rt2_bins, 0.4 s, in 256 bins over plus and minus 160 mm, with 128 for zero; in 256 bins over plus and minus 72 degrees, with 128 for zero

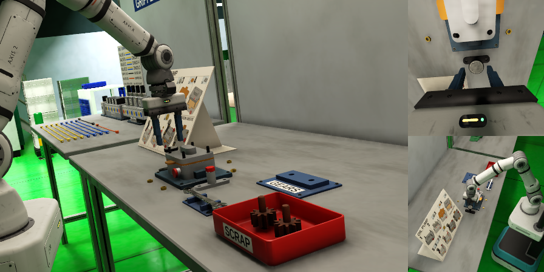R 471 313 87, 0 0 -100, -97 -26 0, 51. Camera 355 -971 301, 16 97 -17, 97 -18 -13

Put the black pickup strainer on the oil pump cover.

0 128 127 119 128 128 128 130
